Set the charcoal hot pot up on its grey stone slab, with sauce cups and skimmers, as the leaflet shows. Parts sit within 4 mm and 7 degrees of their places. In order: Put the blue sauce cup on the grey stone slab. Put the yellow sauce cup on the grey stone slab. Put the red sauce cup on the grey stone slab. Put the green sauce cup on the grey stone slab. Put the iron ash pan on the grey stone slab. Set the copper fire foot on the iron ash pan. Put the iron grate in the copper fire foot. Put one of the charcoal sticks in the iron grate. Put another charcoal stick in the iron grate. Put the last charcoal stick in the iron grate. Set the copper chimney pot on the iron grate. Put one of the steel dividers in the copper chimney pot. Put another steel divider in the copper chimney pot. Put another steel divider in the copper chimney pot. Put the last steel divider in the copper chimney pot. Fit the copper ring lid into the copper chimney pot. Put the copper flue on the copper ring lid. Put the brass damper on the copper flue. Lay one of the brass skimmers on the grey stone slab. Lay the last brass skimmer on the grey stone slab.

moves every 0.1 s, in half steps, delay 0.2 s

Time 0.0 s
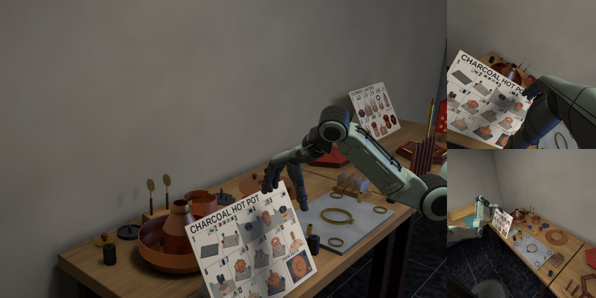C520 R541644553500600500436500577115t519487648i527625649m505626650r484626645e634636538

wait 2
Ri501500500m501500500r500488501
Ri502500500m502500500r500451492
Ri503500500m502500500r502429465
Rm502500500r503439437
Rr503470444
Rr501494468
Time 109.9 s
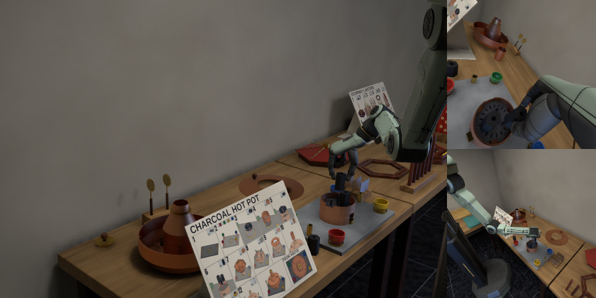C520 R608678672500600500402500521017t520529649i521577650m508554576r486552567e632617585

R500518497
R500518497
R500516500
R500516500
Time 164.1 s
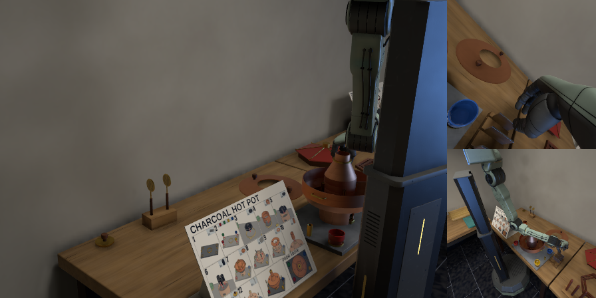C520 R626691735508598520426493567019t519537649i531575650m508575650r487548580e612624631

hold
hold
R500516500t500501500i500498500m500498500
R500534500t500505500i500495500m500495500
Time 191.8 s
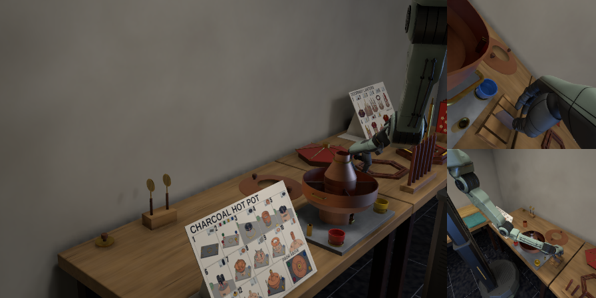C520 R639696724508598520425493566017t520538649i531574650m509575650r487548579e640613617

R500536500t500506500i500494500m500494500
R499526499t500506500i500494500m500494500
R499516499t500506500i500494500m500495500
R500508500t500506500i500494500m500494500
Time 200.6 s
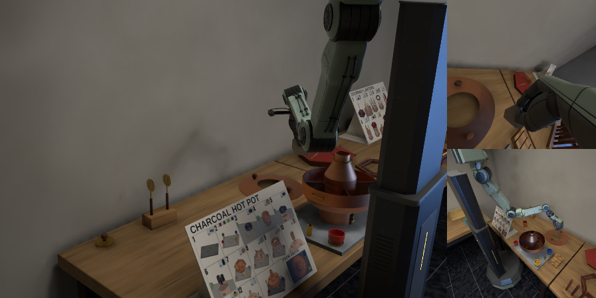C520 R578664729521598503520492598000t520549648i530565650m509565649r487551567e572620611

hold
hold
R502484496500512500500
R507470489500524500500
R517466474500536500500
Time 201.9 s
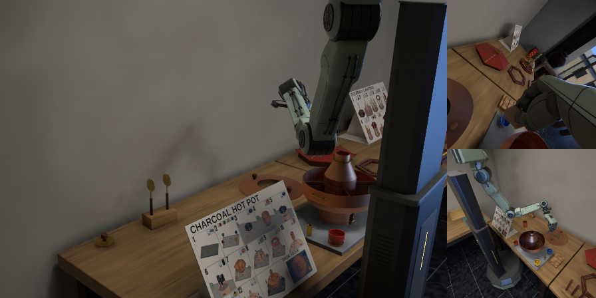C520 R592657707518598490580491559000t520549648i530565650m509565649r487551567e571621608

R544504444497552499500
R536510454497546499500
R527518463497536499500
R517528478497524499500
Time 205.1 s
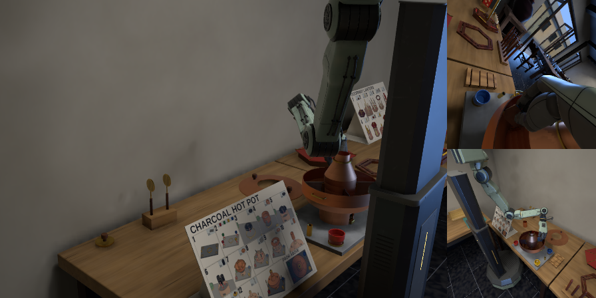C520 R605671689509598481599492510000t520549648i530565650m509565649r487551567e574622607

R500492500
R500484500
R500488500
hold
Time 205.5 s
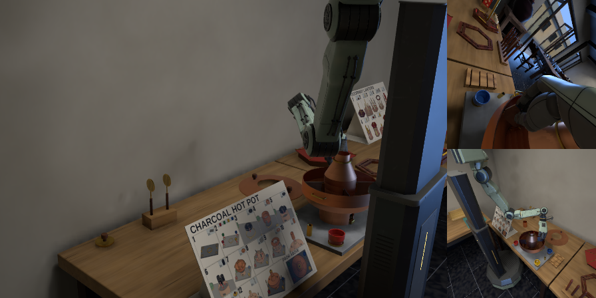C520 R605670689509598481599493510000t520549648i530565650m509565649r487551567e574622607

hold
hold
hold
R499498503501502497500
R499500503502502496500
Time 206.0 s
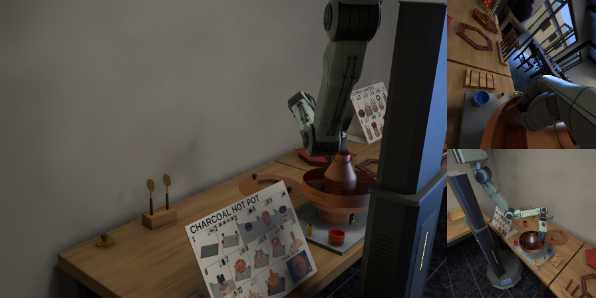C520 R605669689509598481599492510000t520549648i530565650m509565649r487551567e574621607

R500504500
R501510497
R502512499
R500510500
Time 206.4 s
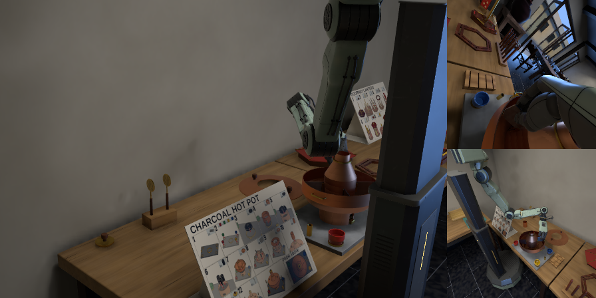C520 R605670690511598482599491509000t520549648i530565650m509565649r487551567e574621607

R500510500
R499510498
R499510498
R499510498
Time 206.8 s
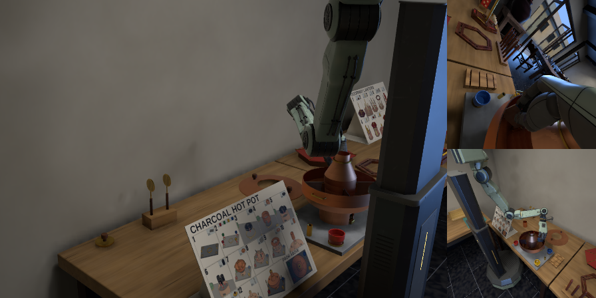C520 R605673689511598482599491509000t520549648i530565650m509565649r487551567e574622607

R500512500
R500512500
R500510500
R499510498
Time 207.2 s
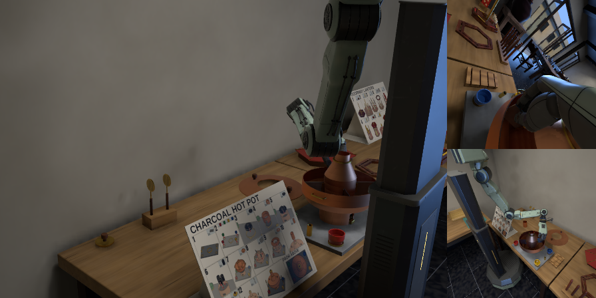C520 R605675689511598482599491509000t520549648i530565650m509565649r487551567e574622607

R499510498
R500510500
R500510500
R500510500
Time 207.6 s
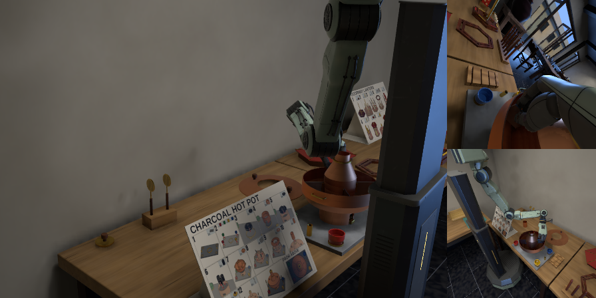C520 R605678689511598482599491509000t520549648i530565650m509565649r487551567e574622607

R500510500
R500510500
R500510500t505523490m498488494
R499510498
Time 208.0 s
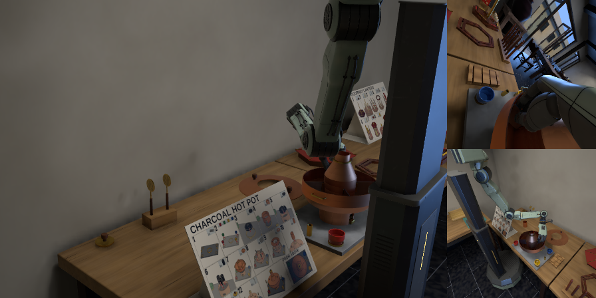C520 R605680689511598482599491509000t520549648i530565650m509565649r487551567e574622607

R499508498
hold
hold
R500500500t503516495i498491497m500493497
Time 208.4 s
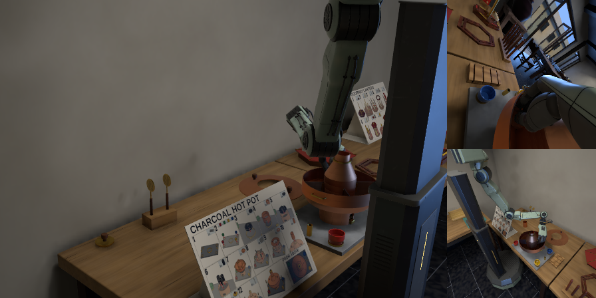C520 R605682689511598482599491509000t520548648i530565650m508565649r487551567e574622607

R500498500t501504499i500498499m500498499
Rt500499500i500501500m500501500
hold
Rt500500499i500501500m500501500
Rt500500499
Rt500497500i500504500m500504500
R500498500t500491500i500507500m500508500r500498505
R500490500r500497507
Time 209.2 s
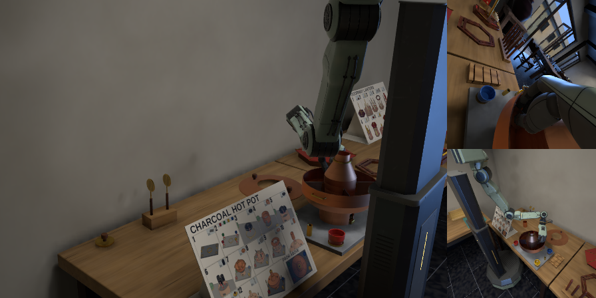C520 R605682689511598482599491509004t520545648i531569650m508568649r487551567e574622607

R500480500r500497508
R500468500r500499507
R500460500t500500501r500500505
R500464500r500501504
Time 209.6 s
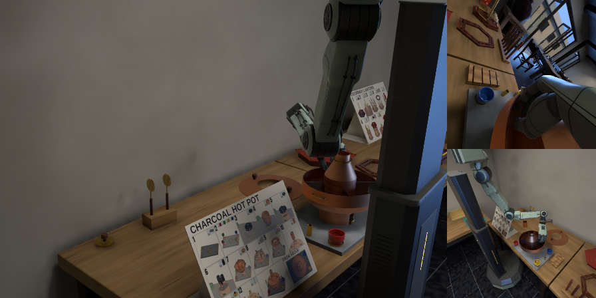C520 R605677689511598482599491509017t520538648i531574650m508575650r487548576e574622607

R500476500
R500488500r500500501
hold
hold
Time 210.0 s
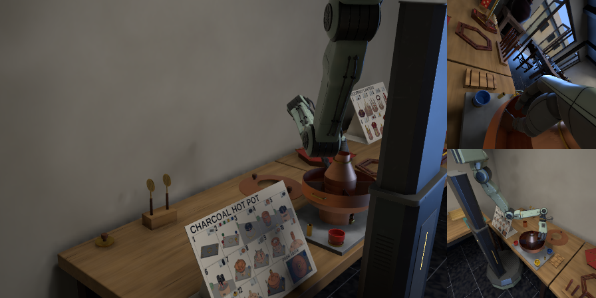C520 R605672689511598482599491509017t520538649i531574650m508575650r487548579e574622607

hold
Rt500498500i500503501
Rt499488502i500515503m500508502r500499506
Rt499470502i499531503m500519503r499503531
Rt500459500i498542499m498535503r497534560
Rt501465498i496533497m497537500r496566558
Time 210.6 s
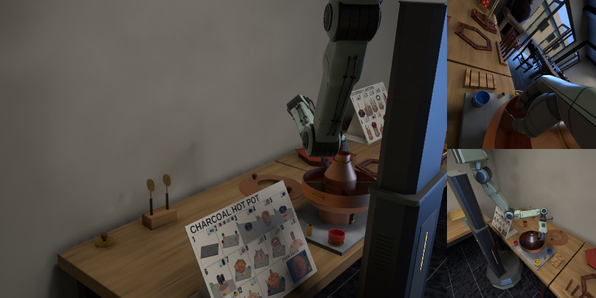C520 R605672689511598482599491509040t519526651i531589653m508582652r487546589e574622607

Rt501475496i497520496r498567534
Ri498509498m499518497r500543508
Rr501518498
Rr500511499
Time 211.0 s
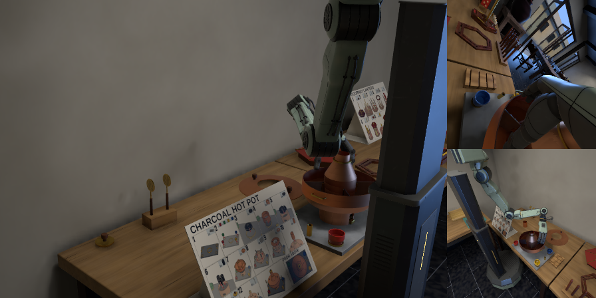C520 R605672689511598482599491509113t520489648i527623650m505620651r483615647e574622607

R495488503503498501500t500504501i500496501m500497499r500498499
R485470511505494501500t500508501i500491501m500492499r500491500
R468466525511490503500t500511501i500489501m500490500r500489500
R449476544516486504500t500511500i500489500m500489500r500491500
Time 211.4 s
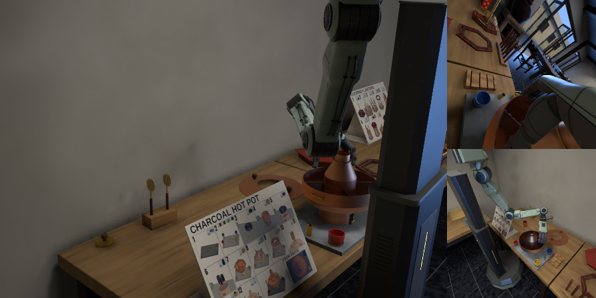C520 R603669690511598484599491511110t520491649i527620650m505621650r484618646e574622606

R432488558517482506500t500510500i500490500m500489500r500491500
R421496567517480506500t500510500i500489500m500489500r500490500
R415502573520480507500t500511500i500489500m500489500r500489500
R415506573522478510500t500512500i500489500m500489500r500489500
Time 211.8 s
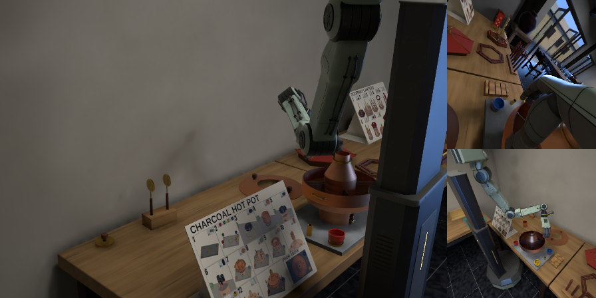C520 R590665703508600497597492523083t520504649i527606650m505607650r484606646e570620609

R426528564522478510500t500511500i500489500m500489500r500489500
R443562549522480510500t500510500i500489500m500489500r500489500
R463590531520480511500t500510500i500495500m500490500r500495500
R481600516519480512500t500508500i500495500m500495500r500495500
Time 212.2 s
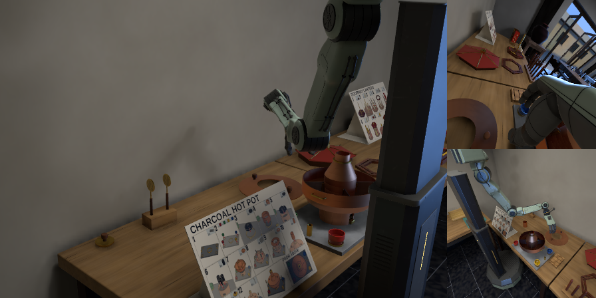C520 R573672718501599514593494537056t520518649i527592650m505594650r484592646e566619611

R491596505519484512500t500502500i500496500m500497500
R497582499516486512500t500498500i500499500m499500500
R501568497512488509500t500505499i500496499m500497499
R503554498510492506500t500501500i500499500m500499500
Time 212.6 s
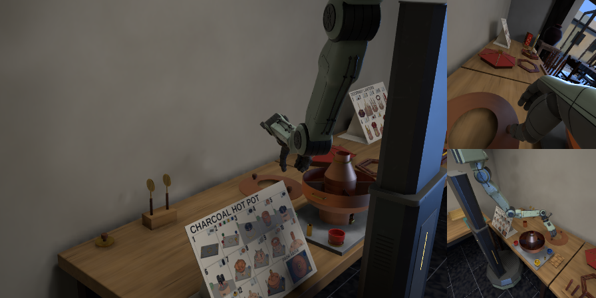C520 R570694721490596526587496549046t520523649i527588650m505588650r484587646e568621606

R503536498506494503500t500503500i500497500
Ri500501500
R502502499
hold
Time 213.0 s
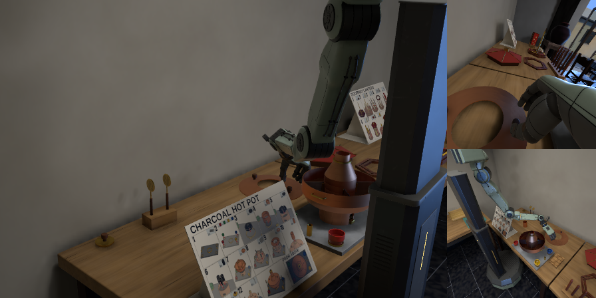C520 R570700721487595529585496552041t520526649i527585650m505587650r484587646e569622605

hold
R501522497t500503500i500497500m500497500r500496500
R501544497501500502500t500505500i500496500m500495500r500495500
R501550497501502502500r500494500
R500544500t500504500i500496500m500495500r500494500
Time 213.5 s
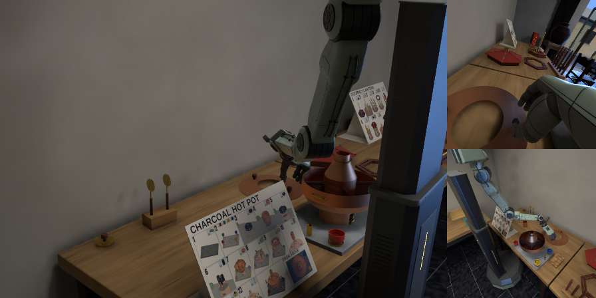C520 R570704721487595529585496552039t520527649i527585650m505585650r484585646e569622606

R500534500t500504500i500496500m500495500r500494500
R500520500t500504500m500495500r500494500
R501508497t499504500i500496500m500495500r500494500
R501504497t500504500i500496500m500495500r500494500
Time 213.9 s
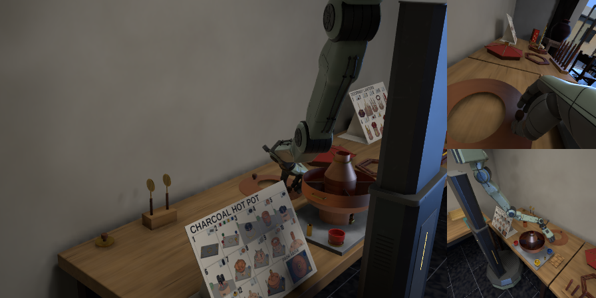C520 R570712721487595529586496551028t520533649i527580650m505579650r484578646e568619611

R500504500t499504500i500496500m500495500r500494500
Rt499505500i500496500m500495500r500494500
Rt500505500i500496500m500495500r500494500
Rt500506500i500501500m500499500r500494500
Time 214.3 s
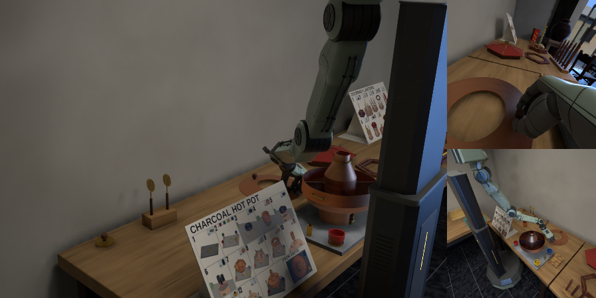C520 R570712721486595529586496551020t519536649i527576650m505573650r484570646e568619611

Rt500503500m500501500r500495500
Rt501511497i500495499m500497499r500502500
Rt502520493i500488497m500493497
Rt503527490i500484495m500490496
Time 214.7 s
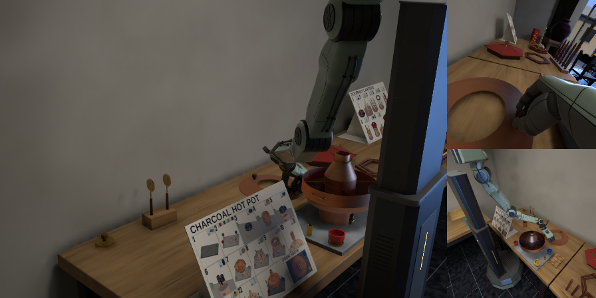C520 R570712721486595529586496551015t520539649i527576650m505572650r484564646e568619611

hold
Ri499484495r500499500
R500500500
R500484500
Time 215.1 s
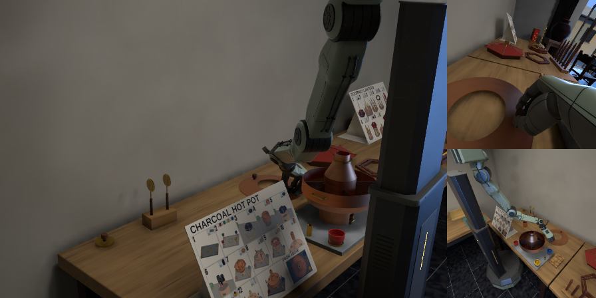C520 R570712721487595529586496551011t520541649i527574650m504569649r484567646e568619611

R501466502500498500500
R503444501500490500500t501519494i500487496m501495499
R503430498501480502500t501519493r500501501
R502418499504474502500t501521492i499486495m501495498r500502501
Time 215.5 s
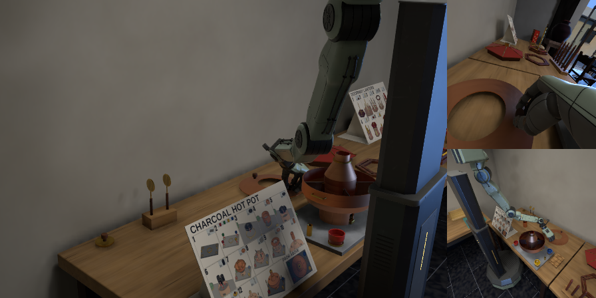C520 R570704721486595528583496556011t520541649i528575650m505569649r484565645e569622606

R503414501504470502500t502524491i499484494m501494497
R504410500504468502500t502526490i499483494
R506404499502466503500t502525490m501493497
R506396499502464503500
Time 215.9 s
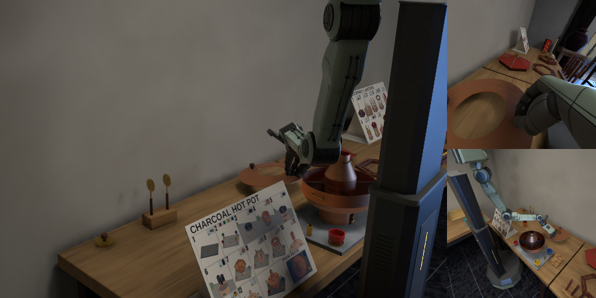C520 R571685720479595525568496573011t520542648i528574650m505569650r484565645e573625596

R510392497502462503500
R513390495502460503500
R517390493500460504500
R522392490500460504500
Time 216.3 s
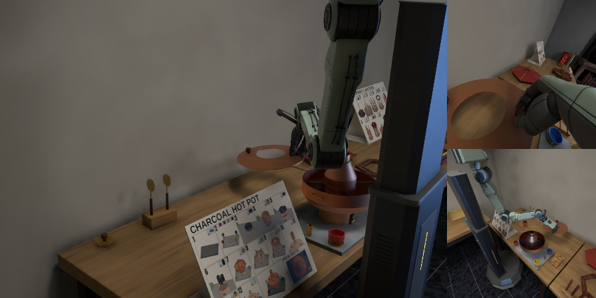C520 R572665719473594519547496588011t520542648i528574650m505569650r484565645e577626594

R532396484500460504500
R543404475500460504500
R560428460499460505500
R576454448498460504500
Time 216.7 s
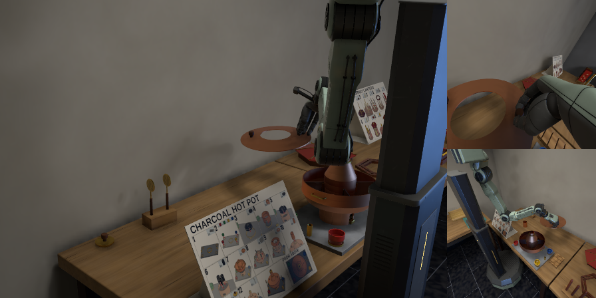C520 R579642715468594511519495598011t520542648i528574650m505569650r484565645e582624600

R587474442498462504500
R590484440498462504500
R592490439496460505500
R592492439496460505500
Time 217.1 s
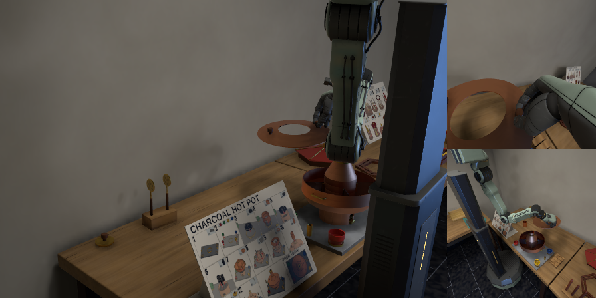C520 R596635702466594501489495599011t520542648i528574650m505569650r484565645e592623601

R592494439496460505500
R587504440496462505500
R576532448495462503500
R558562461495464503500
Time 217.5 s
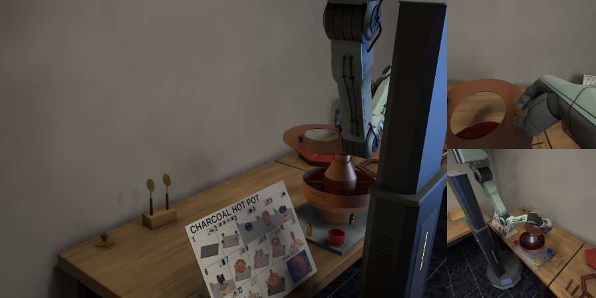C520 R615635688466593490460495592011t520542648i528574650m505569650r484566645e605619604

R530582480497478502500i498482493r499502501
R509590492
R499584498
R499570498497500499500
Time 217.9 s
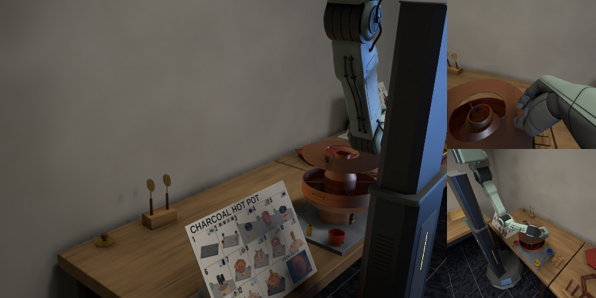C520 R623651682467593483445496583011t519542648i527574650m505569650r484566645e608617604

R499554498
R500538500498500501500
R500518500
hold
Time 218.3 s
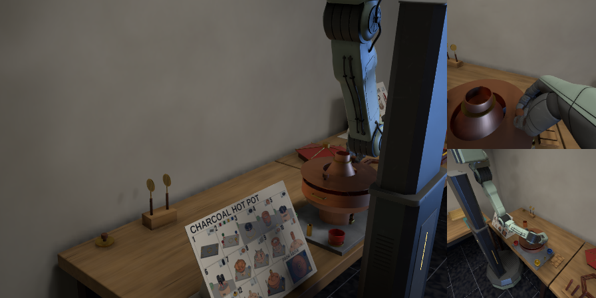C520 R623665682468593482445496583011t519542648i527574650m505569650r484566645e608618603

hold
R499498498
hold
hold
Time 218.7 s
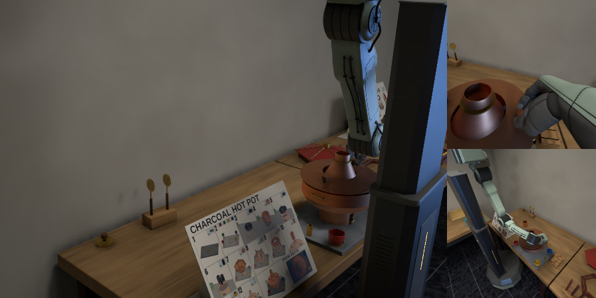C520 R623665682468593483445497583011t519542648i527574650m505569650r484566645e607618603

R501496502492498502500
R504496502486496504500
R505502504486494504500
R501510502
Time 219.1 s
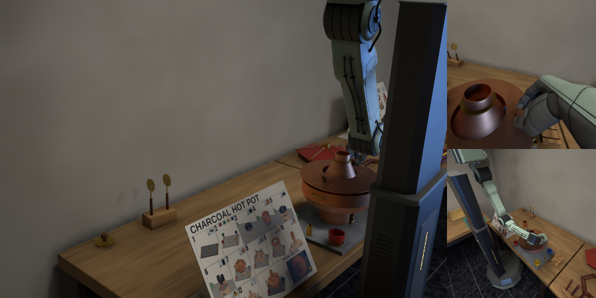C520 R623665682467592478444500583011t519542648i527574650m505569650r484566645e609616606

R500514500
R499514498
R499512498t504525491r500503502
R500510500
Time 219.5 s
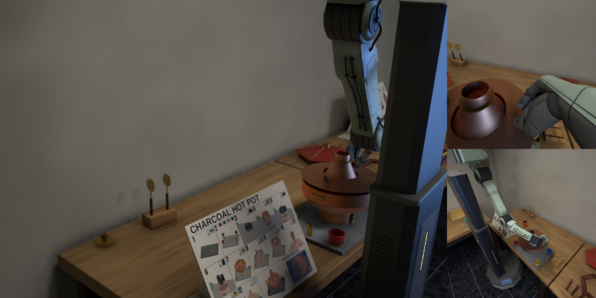C520 R623668682467591474442502581011t519542648i527574650m505569650r484565645e610615608

R500510500
R502508499
R502506499
hold
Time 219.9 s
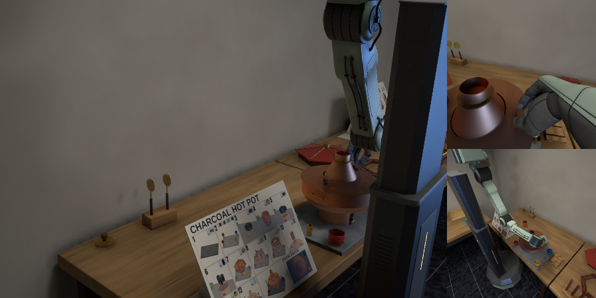C520 R623670682467591475442502581011t520542649i527575650m505569650r484565645e610615608

R499502498
hold
hold
hold
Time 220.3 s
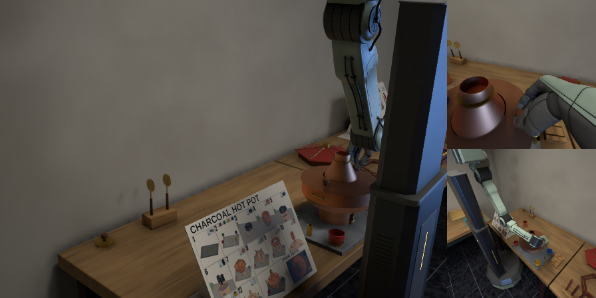C520 R623670682468591475442502581011t520542649i527575650m505569650r484565645e610615608

R501500497
R502498496
hold
R502500499
R502502499
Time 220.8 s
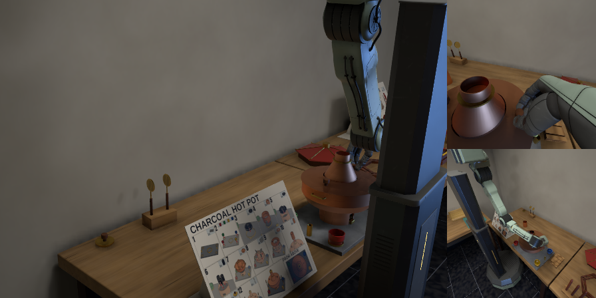C520 R624670682467591475442502581011t520542649i527575650m505569650r484565645e610615607

hold
Rt502524491i499481493r499505502
R500502500
hold
Rt502523491i500482493
R499504498500500500500t501511496i500491497m500497498r500502501
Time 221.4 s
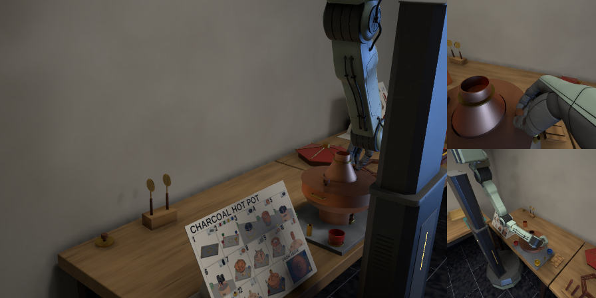C520 R624670682467591475442502581011t520542648i527575650m505569650r484565644e610615608

R499502498t500499500i499500500m500499500r501500500
R499502498498500501500i499501500m500501500r500501500
hold
Rt500499500i500501500m500502500r499502500
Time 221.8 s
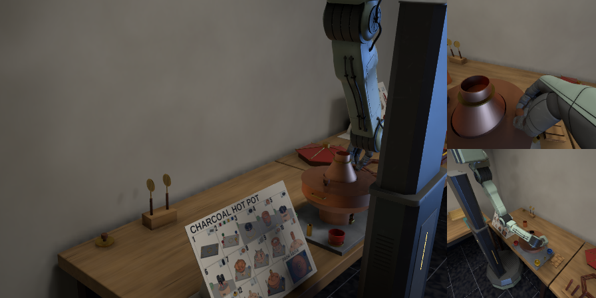C520 R624670682468591475442502582014t520540649i527576651m505569649r485565644e610615607

Ri500501500m500503501r500503500
Rt500495500i500505500m500507501r500506500
Rt500492500i500508499m500513501r500514501
R498494501t500490500i500510499m501516500r500520501
R498482501t500492500i500506500m501515500r500519501
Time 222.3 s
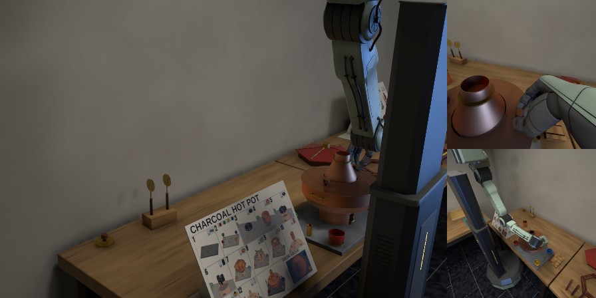C520 R624671682467591475442502582020t520537649i527580650m505572649r484569644e610615607

R500466500i501502500m500507500r500510501
R500454500i501498500m499500500r500501500
R500454500m499497500
R500464500i500498500m500497500
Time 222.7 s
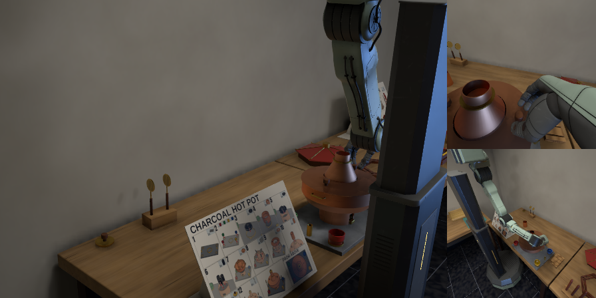C520 R624665682467591475442502582040t520528649i527587650m506588650r484588645e610615607

R500478500r500499500
hold
hold
hold
